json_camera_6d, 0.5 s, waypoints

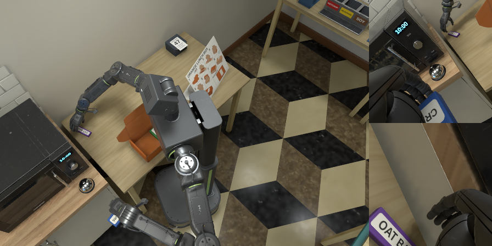R -646 19 1814, -21 37 90, -46 78 -43, 56, tips 13 5 105, 18 74 106, 3 75 105, -10 74 102, -23 76 91. L -263 366 1267, 2 48 88, 80 52 -30, 46, tips 13 -9 105, 17 -68 105, 3 -68 105, -10 -68 102, -23 -74 92. Base. Camera 2437, -2 -48 -87
{"right": {"position": [-0.646, 0.019, 1.814], "rotation": [0.863, 0.505, -0.007, -0.459, 0.779, -0.426], "gripper": 0.056, "thumb": [0.013, 0.005, 0.105], "index": [0.018, 0.074, 0.106], "middle": [0.003, 0.075, 0.105], "ring": [-0.010, 0.074, 0.102], "little": [-0.023, 0.076, 0.091]}, "left": {"position": [-0.263, 0.366, 1.267], "rotation": [0.604, -0.704, 0.373, 0.796, 0.522, -0.305], "gripper": 0.046, "thumb": [0.013, -0.009, 0.105], "index": [0.017, -0.068, 0.105], "middle": [0.003, -0.068, 0.105], "ring": [-0.010, -0.068, 0.102], "little": [-0.023, -0.074, 0.092]}, "base": [0.000, 0.000, 0.000]}

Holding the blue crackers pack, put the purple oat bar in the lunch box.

{"right": {"position": [-0.644, 0.051, 1.863], "rotation": [0.863, 0.505, -0.007, -0.459, 0.780, -0.426], "gripper": 0.057, "thumb": [0.013, 0.005, 0.105], "index": [0.017, 0.074, 0.106], "middle": [0.003, 0.075, 0.105], "ring": [-0.010, 0.074, 0.102], "little": [-0.023, 0.076, 0.092]}, "left": {"position": [-0.263, 0.367, 1.266], "rotation": [0.596, -0.711, 0.374, 0.803, 0.514, -0.303], "gripper": 0.032, "thumb": [0.013, -0.022, 0.103], "index": [0.017, -0.062, 0.105], "middle": [0.003, -0.065, 0.105], "ring": [-0.009, -0.065, 0.102], "little": [-0.023, -0.075, 0.091]}, "base": [0.000, 0.000, 0.000]}
